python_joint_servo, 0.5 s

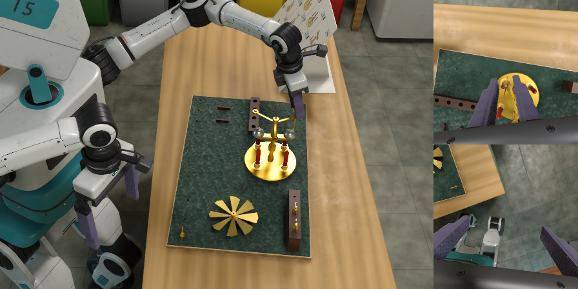R joints 153 32 -122 89 -40 99 -134, 398 -187 1197, 0 0 -100, 0 -100 0, 128. L joints 124 51 -115 73 -83 91 58, 562 438 1061, 18 16 -97, 65 -76 0, 26. Torso joints 330. Base. Camera 888 -716 2137, -31 62 -72, 88 47 2
right.servo_j([2.666, 0.554, -2.136, 1.553, -0.702, 1.733, -2.338])
right.gripper.move(0.128)
left.servo_j([2.164, 0.893, -2.015, 1.273, -1.450, 1.584, 1.015])
left.gripper.move(0.026)
torso.move(0.330)
base.move(0.000, 0.000, 0.000)

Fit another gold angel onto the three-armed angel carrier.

left.servo_j([2.089, 0.752, -1.896, 1.125, -1.345, 1.582, 0.560])
left.gripper.move(0.029)
